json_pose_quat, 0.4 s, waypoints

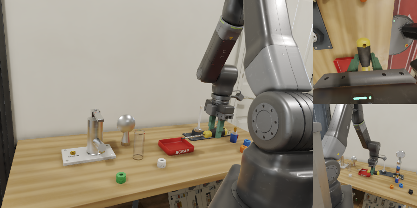R 291 -319 100, 1 1 -100, -83 55 0, 33. Base. Camera 91 495 415, 48 -84 -26, -85 -51 8
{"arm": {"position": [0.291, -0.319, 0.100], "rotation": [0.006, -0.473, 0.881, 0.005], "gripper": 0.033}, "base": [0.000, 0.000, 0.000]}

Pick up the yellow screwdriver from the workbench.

{"arm": {"position": [0.290, -0.319, 0.027], "rotation": [0.007, -0.474, 0.881, 0.004], "gripper": 0.000}}
